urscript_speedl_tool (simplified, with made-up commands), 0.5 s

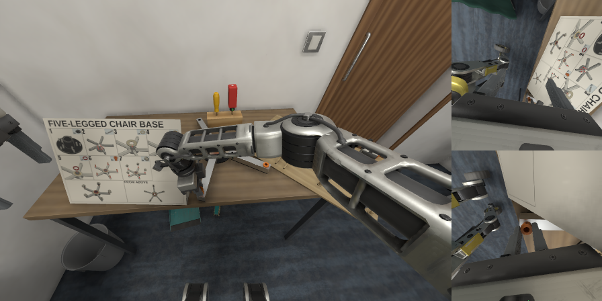R -90 463 264, 18 98 2, -11 0 99, 22. L -359 224 149, 0 100 0, -12 0 99, 84. Base. Head 0 46. Camera 527, 0 72 69, 100 0 0

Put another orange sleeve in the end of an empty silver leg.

right: speedl(in_tool([-0.013, -0.001, 0.009, -0.01, 0.34, 0.00]), a=5)
right: rq_move(254)
left: speedl(in_tool([0.000, 0.000, 0.000, 0.00, 0.00, 0.00]), a=5)
left: rq_move(60)
set_base([0.000, 0.000, 0.000])
set_head([0.00, 0.00])
